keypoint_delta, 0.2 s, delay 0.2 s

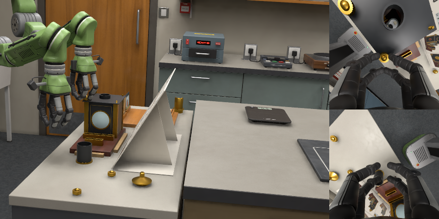R -309 400 1330, 0 100 0, -78 0 63, 14, tips 18 -15 147, 18 15 147, -18 14 146, -18 -15 147. L -270 378 1585, 0 100 0, 76 0 -66, 16, tips 18 16 146, 18 -16 146, -18 -5 142, -18 5 142. Base. Camera 543, 1 25 97, 100 -6 0

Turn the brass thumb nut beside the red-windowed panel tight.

R500500500503500497496500502t500500500i500500500m500500500r500500500 L499500499506500495496500503t500504500i500497500m500497500r500503500 B500500500
